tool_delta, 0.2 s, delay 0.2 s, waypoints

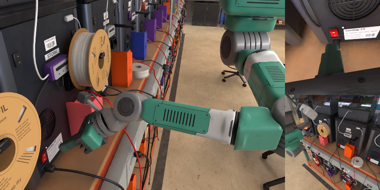R -202 420 488, -82 58 2, 3 1 100, 0. Base. Camera 1748, 1 47 88, 100 -1 0

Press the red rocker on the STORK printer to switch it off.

R499504539 B500501500
